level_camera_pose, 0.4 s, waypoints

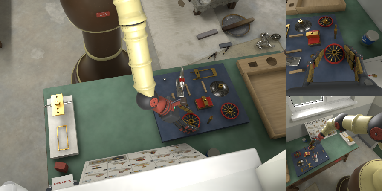R 244 1080 477, 71 71 2, 8 -5 -100, 78. Camera 1126, 3 88 48, 100 -4 0
R561770369571571502508495400078

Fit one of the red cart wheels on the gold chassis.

R555765370569572503508496400067
